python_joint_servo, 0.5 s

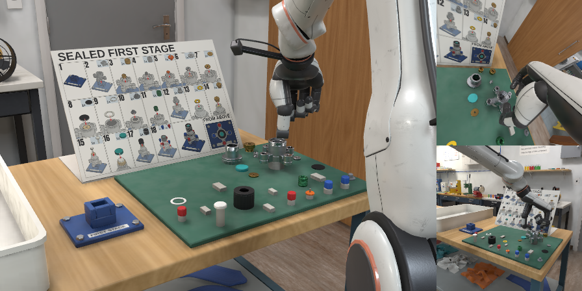R joints 34 20 97 -24 32 17, 618 -384 88, 1 1 -100, 68 -73 0, 27, tips 23 33 155, 23 100 156, 9 61 105, -14 57 94, -30 56 85. Torso joints 448. Base. Camera -97 340 406, 75 -57 -32, -61 -79 0
arm.servo_j([0.593, 0.342, 1.692, -0.420, 0.562, 0.289])
arm.gripper.move(0.027)
arm.move_thumb(0.023, 0.033, 0.155)
arm.move_index(0.023, 0.100, 0.156)
arm.move_middle(0.009, 0.061, 0.105)
arm.move_ring(-0.014, 0.057, 0.094)
arm.move_little(-0.030, 0.056, 0.085)
torso.move(0.448)
base.move(0.000, 0.000, 0.000)

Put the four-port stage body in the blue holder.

arm.servo_j([0.592, 0.349, 1.704, -0.429, 0.538, 0.312])
arm.move_thumb(0.023, 0.032, 0.155)
arm.move_index(0.023, 0.101, 0.156)
